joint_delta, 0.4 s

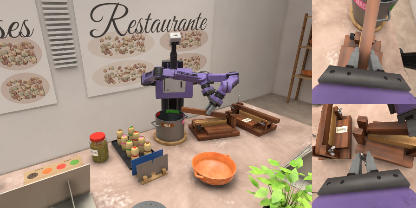R joints 117 -17 81 82 57 70 54, 426 281 174, 54 40 -74, 60 -80 0, 18. L joints 106 53 78 86 104 81 -75, 583 191 163, 11 -58 -81, -98 -19 1, 30. Torso joints 633. Base. Camera 1898 -143 752, -93 -1 -37, 0 100 -3

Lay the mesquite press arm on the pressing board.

R500500500501499500501482 L502511499505499505493471
